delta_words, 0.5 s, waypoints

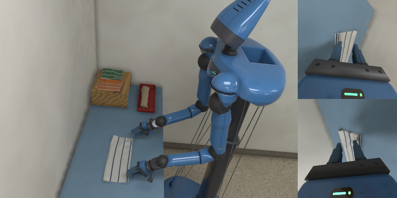R 10 1336 1400, -80 60 2, 60 80 -1, 35. L 4 1336 1045, -80 60 2, -60 -80 1, 34. Base. Camera 2245, 5 59 81, 100 -9 0

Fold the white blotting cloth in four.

R right 30 up 82 away 50 tipnear 14 cw 13 tipright 10 L left 18 up 69 away 68 tipaway 17 ccw 19 tipright 19 B500500500
